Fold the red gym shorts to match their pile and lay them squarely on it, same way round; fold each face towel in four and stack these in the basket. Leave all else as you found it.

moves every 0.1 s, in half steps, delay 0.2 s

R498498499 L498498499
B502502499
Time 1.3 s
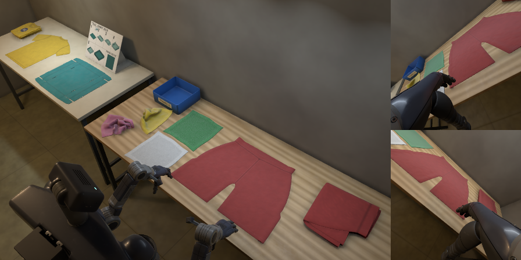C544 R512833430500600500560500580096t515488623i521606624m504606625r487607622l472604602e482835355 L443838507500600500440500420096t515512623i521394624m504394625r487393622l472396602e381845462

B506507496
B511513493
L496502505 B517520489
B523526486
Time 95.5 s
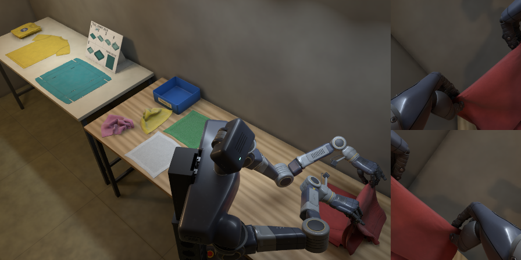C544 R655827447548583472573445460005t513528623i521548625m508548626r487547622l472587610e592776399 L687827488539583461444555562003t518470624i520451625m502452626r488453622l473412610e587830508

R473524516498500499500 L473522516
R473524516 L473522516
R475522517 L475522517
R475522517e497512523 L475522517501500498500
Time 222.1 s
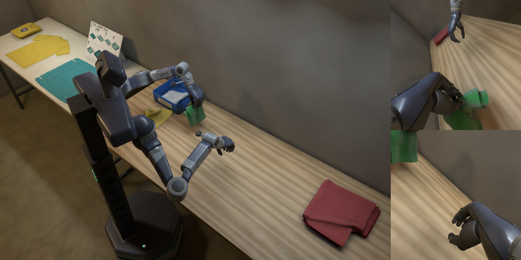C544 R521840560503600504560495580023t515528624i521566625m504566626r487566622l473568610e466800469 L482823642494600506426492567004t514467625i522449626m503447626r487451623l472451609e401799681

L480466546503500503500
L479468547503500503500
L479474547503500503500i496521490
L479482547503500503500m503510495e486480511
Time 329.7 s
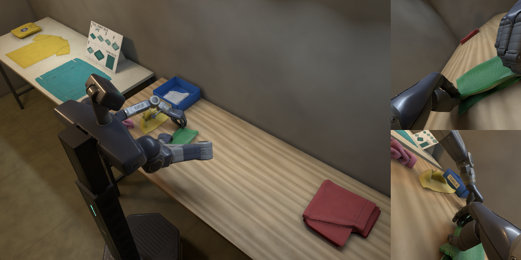C544 R435869604511592536511462592030t515524624i521570626m504569625r487570622l473572609e495807532 L460868641536593487413538532000t514459625i520448626m504448625r488453622l472451609e355830618

Rt497494501e498530475
Re494560449
Rt498494501e488568440
Re479568438
Re473568438
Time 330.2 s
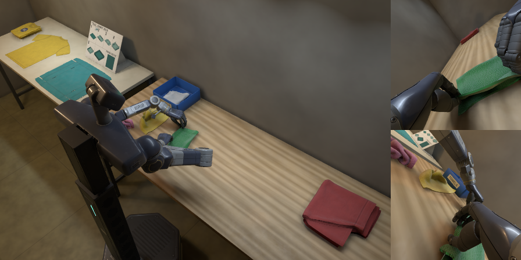C544 R435869604511592536511463592031t514524624i521570626m504569625r487570622l473572609e494817523 L460868641536593487413538532000t514459625i520448626m504448625r488453622l472451609e355830618

Re466566439
Re458562442
Re451558443
Re446554445
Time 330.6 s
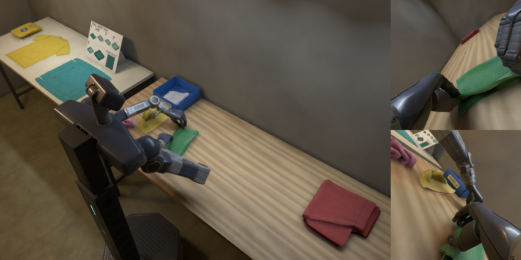C544 R435869604511592536511462592031t514524624i521570626m504569625r487570622l473572609e487831510 L460868641536593487413538532000t514459625i520448626m504448625r488453622l472451609e355830618

R502504496e440550449
Rt499494501e434546451
Rt500493501e430540456
Re426534460
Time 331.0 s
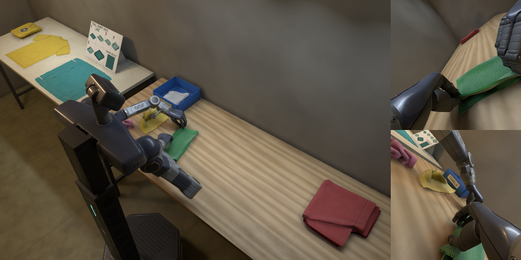C544 R435869604511592537511462592031t514524624i521570626m504569625r487570622l473572609e474842499 L460868641536593487413538532000t514459625i520448626m504448625r488453622l472451609e355830618

R498504499t500486500i500506499m500507500r500507500l500507500e435526473
R492504503498500499500t500485500i500506500e459516493
R489504506498498499500t501484500l500505500e478508505
R484504506t502486500
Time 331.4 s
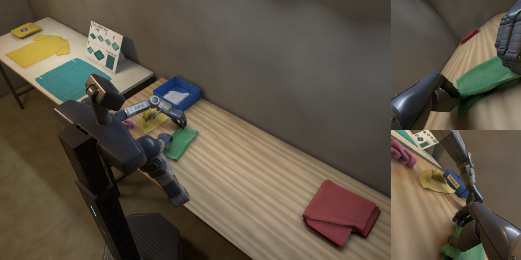C544 R434869605512592536511462592039t513521624i521575625m504575625r487575622l473577609e461848493 L460868641536593487413538532000t514459625i520448626m504448625r488453622l472451609e355830618

R480504506497498501500t504487500
R477504507t505489500
R480504506497498501500t506492501
R480504504497498501500t507494501
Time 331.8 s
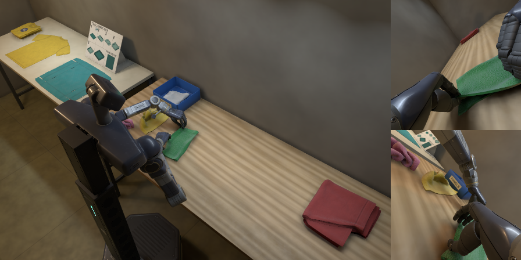C544 R431868607511593535510464593049t511513623i521576626m504576625r487577622l473579609e458849496 L460868641535593488413538532000t514459625i520448626m504448625r488453622l472451609e355830618

R484502502497494501500t508497501
R488500497495488502500t508499501
R493496492490484502500t507500501
R496490489488480501500t504501501
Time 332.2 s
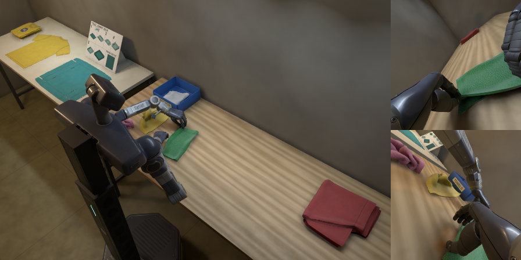C544 R428868607509594532505467594051t516511624i521576626m504576625r487577622l473579609e461848500 L460868641536593487413538532000t514459625i520448626m504448625r488453622l472451609e355830618

R497484488488476501500t499505500
R496480485486474502500t496506500
R495480482486472502500
R495482482486472502500t497503500
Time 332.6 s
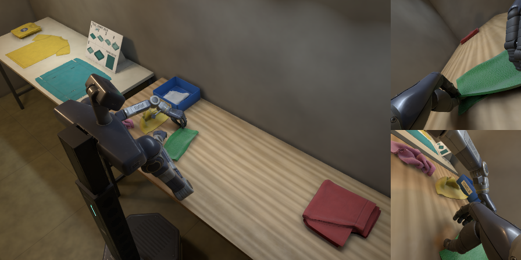C544 R427866604503597523488477597047t518514625i521576626m504576625r487577622l473579609e470844504 L460868641536593487413538532000t514459625i520448626m504448625r488453622l472451609e355830618

R496484485484472502500
R497486488484472502500
R500490491485472500500
R501496494486470496500
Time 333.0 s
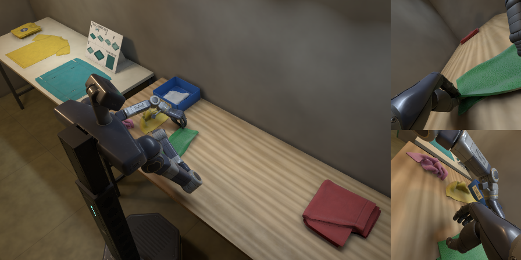C544 R426862601498599512467488594044t515517625i521576626m504576625r487577622l473579609e480836510 L460868641536593487413538532000t514459625i520448626m504448625r488453622l472451609e355830618

R501500494488470492500
R501500494488470492500e527462534
R502502496489472491500
R502502496491474491500
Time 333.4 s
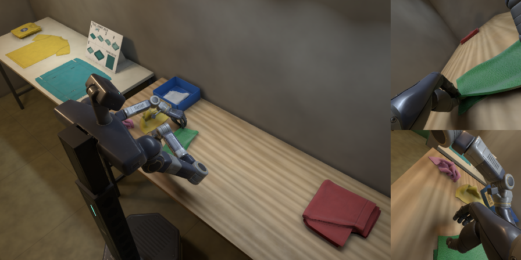C544 R426862600502600502446499584044t515517625i521576626m504576625r487577622l473579609e487828518 L460868641536593487413538532000t514459625i520448626m504448625r488453622l472451609e355830618

R500504496491474491500
R500506496491474491500
R501508494491474491500
R502508495493476492500
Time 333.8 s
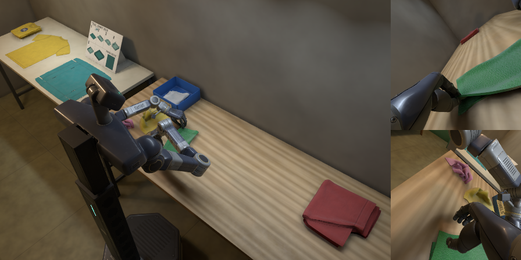C544 R427863599509599495430510571044t515517625i521576626m504576625r487577622l473579609e489822524 L460868641536593487413538532000t514459625i520448626m504448625r488453622l472451609e355830618

R502508496492478494500
R502508496492480494500
R502508496494482493500e501482522
R502510496494484493500
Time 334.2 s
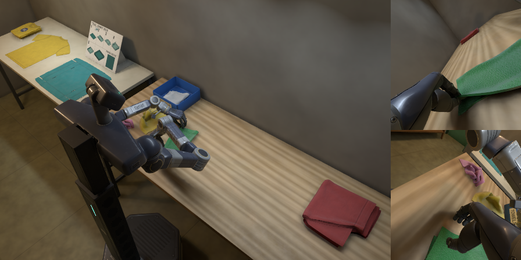C544 R427865598516598491420518557044t515517625i521576626m504576625r487577622l473579609e489819530 L460868641536593487413538532000t514459625i520448626m504448625r488453622l472451609e355830618

R502508496495486496500
R500508496495486496500
R502506496497490497500
hold
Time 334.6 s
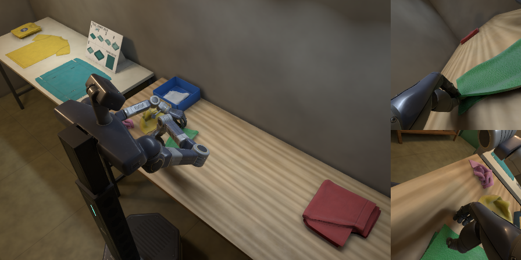C544 R428867598521597489414523546044t515517625i521576626m504576625r487577622l473579609e488816533 L460868641536593487413538532000t514459625i520448626m504448625r488453622l472451609e355830618

hold
R503502499500500500500
R507506499
R512508499
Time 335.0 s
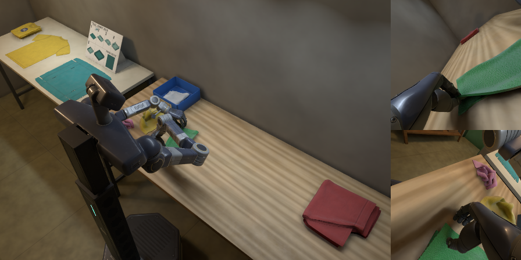C544 R428868598522597489414524544044t515517625i521576626m504576625r487577622l473579609e488816534 L460868641536593487413538532000t514459625i520448626m504448625r488453622l472451609e355830618

R514508498
R518504495
R518500493
R520500489
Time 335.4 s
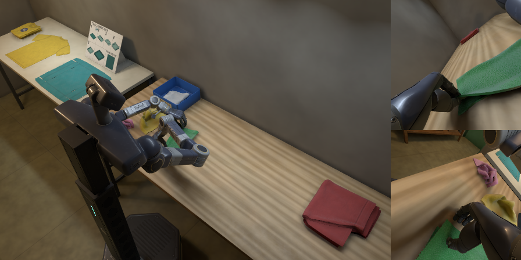C544 R431870598521597489414524544044t515517625i521576626m504576625r487577622l473579609e489817532 L460868641536593487413538532000t514459625i520448626m504448625r488453622l472451609e355830618

R520500489
R519500487i500499499
R517500486
R516500488
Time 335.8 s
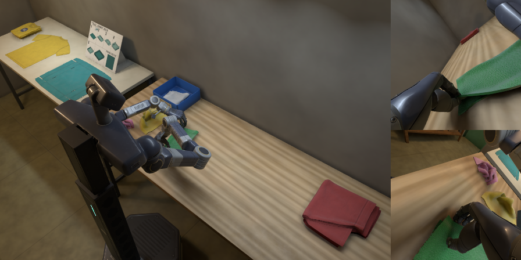C544 R436870596521597489414524544044t515517625i521576626m504576625r487577622l473579609e491818528 L460868641536593487413538532000t514459625i520448626m504448625r488453622l472451609e355830618

R511500490
R505498494
R502498496
hold
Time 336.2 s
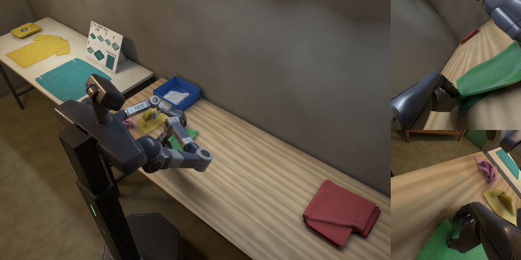C544 R438870594521597489414524544044t515517625i521576625m504576625r487577622l473579609e492818526 L460868641536593487413538532000t514459625i520448626m504448625r488453622l472451609e355830618

hold
R496500500499500497500t500505499i500497500m500496500r500495500l500496500
R493500501498500495500t500506499r500494500l500495500
R493500501496500494500i500496501m500496501l500495500
R492502503496500494500t500504500i500497500m500496500r500494500l500495500
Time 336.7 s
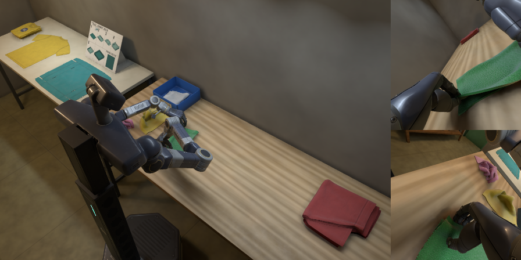C544 R438870594523597489414525544040t515519624i521574625m504575625r487575622l473576609e492817527 L460868641536593487413538532000t514459625i520448626m504448625r488453622l472451609e355830618

R492502503498500495500i500496500m500495500r500494500l500495500
R493502501498500495500t500503500i500496500m500495499r500494500l500495500
R493500501498500495500t500503500m500495500r500494500l500495500e495486520
R493502501496500494500t500504500i500497500m500496500r500494500l500495500
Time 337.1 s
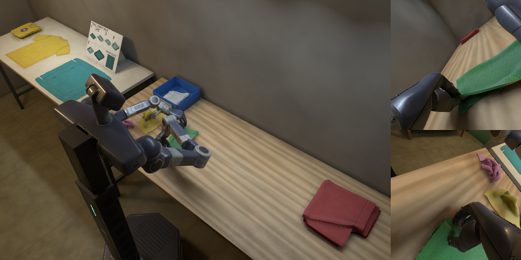C544 R436870595527595486415530543030t515524624i521569625m504569625r487567622l472570609e490816531 L460868641536593487413538532000t514459625i520448626m504448625r488453622l472451609e355830618

R493502501496500494500i500497500m500496500r500494499l500495500
R493500501499500493500t500504500i500497501m500495500r500494499l500495500
R493500501499500493500t500504500r500494500l500495500
R493502501498500495500t500505500i500497500m500496500l500495500
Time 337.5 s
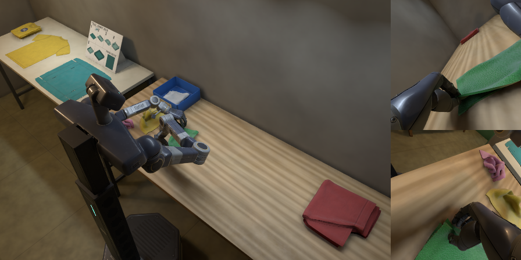C544 R435870596531594484417535543021t515527624i521563625m504564625r487560622l472564609e489814535 L460868641536593487413538532000t514459625i520448626m504448625r488453622l472451609e355830618

R492502503498500495500t500505500i500496500m500495500r500495500l500495500
R492500503498500495500t500505500i500496500r500494500l500495500
R496500500t500505500m500495500r500494500l500495500
Rt500505500i500496500m500495500r500494500l500495500
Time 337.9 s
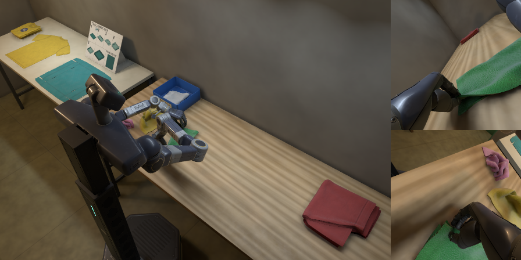C544 R433871597536592482418540542011t515532624i521558625m504558625r487554622l472558609e487812539 L460868641536593487413538532000t514459625i520448626m504448625r488453622l472451609e355830618

R500500496500500500500t500506500i500496500m500495500l501495500
Rt500506500i500495500m500495500l501495500
Rt500507500i500495500m500494500
Rt500509499i500494499m500494499
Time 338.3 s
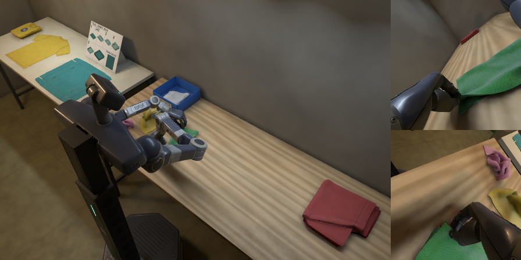C544 R433871597536591482419541542004t515536625i521555626m504554626r487547622l472552609e487812539 L460868641536593487413538532000t514459625i520448626m504448625r488453622l472451609e355830618

R501498498t500506499i500493499m500494499
Rt500512496m500496497
R501500498t502525491i499488496m500492496
Rt503536484i498483492m501490494
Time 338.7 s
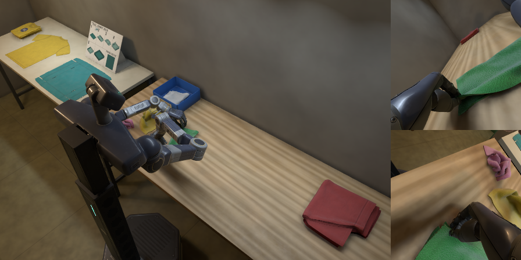C544 R433871597536591482419541542000t515537626i521552626m504551627r487547622l473549609e487812539 L460868641536593487413538532000t514459625i520448626m504448625r488453622l472451609e355830618

Rt504538482i498482491m501489494
Rt505530485i498484492
hold
R503494497501500503500t506526486
